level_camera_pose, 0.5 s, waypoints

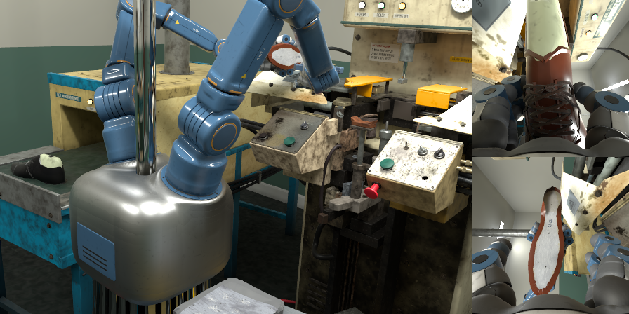R 219 138 1485, -6 -6 100, -7 100 6, 105, tips 0 -65 116, 15 63 118, -15 63 118. L 184 130 1619, 99 6 10, 6 -100 -5, 52, tips 0 39 115, 15 -35 117, -15 -37 117. Camera 1374, 1 29 96, 100 -4 0
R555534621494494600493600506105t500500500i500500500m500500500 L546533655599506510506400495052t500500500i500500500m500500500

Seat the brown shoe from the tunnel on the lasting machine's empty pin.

R545532636492500600494600499093t500508500i500494500m500494500 L546532655599506510507400494038t500481493i500521492m501521492
